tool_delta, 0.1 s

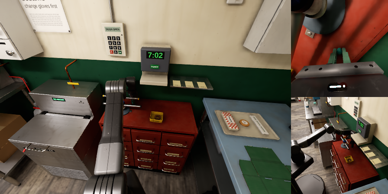R -114 742 864, 0 100 0, -51 0 86, 17. Base. Camera 756, 0 62 79, 100 0 0

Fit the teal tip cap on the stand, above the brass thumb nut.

R502501486500500498483 B500500500
